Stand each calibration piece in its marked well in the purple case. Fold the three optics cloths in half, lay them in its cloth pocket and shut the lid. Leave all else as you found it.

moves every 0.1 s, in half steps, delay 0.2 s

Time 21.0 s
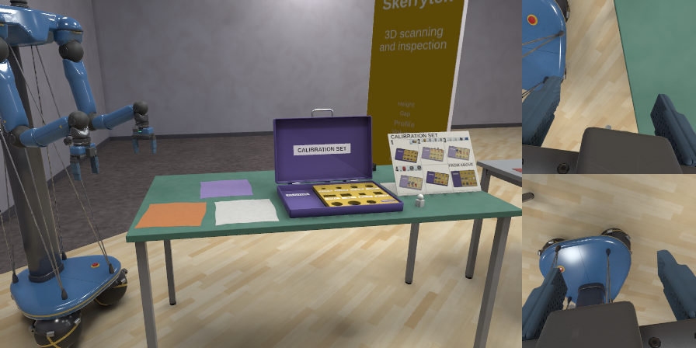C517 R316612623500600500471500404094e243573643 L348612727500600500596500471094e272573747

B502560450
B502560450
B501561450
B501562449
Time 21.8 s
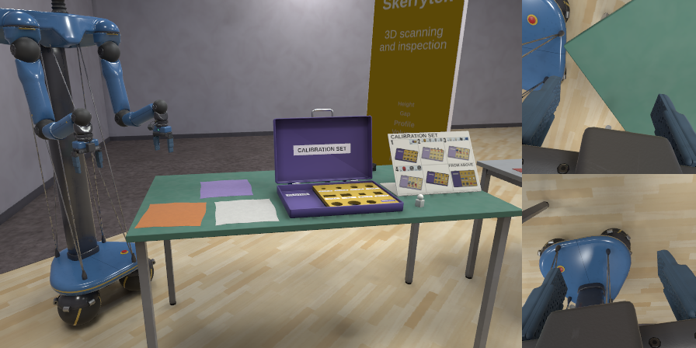C517 R308612648500600500443500418094e244573689 L370612737500600500582500443094e304573779

B501563448
B501562448
B502562449
B502561449
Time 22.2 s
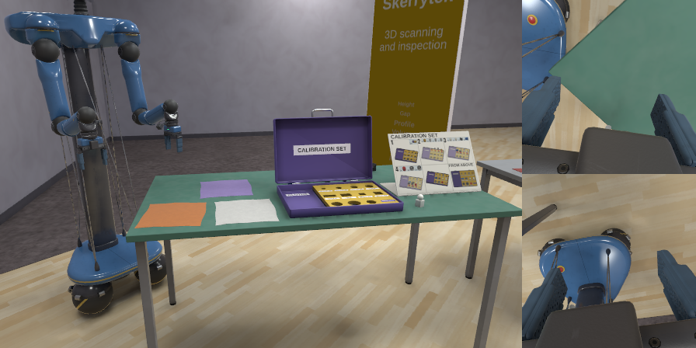C517 R308612662500600500430500428094e251573713 L383612740500600500572500430094e324573792

B501560450
B501560451
B501558452
B501557452
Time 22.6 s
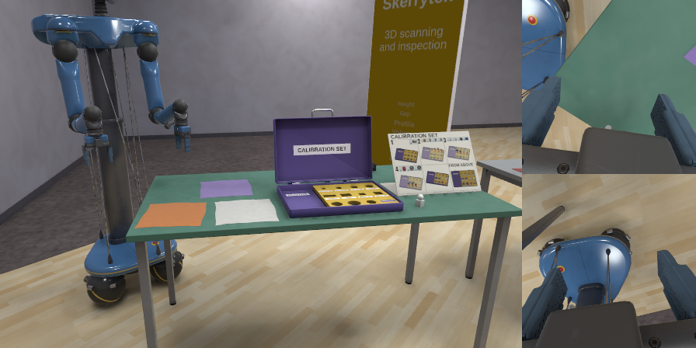C517 R309612675500600500420500440094e261573735 L395612740500600500560500420094e346573801

B501556454
B501554456
B501552457
B501550458
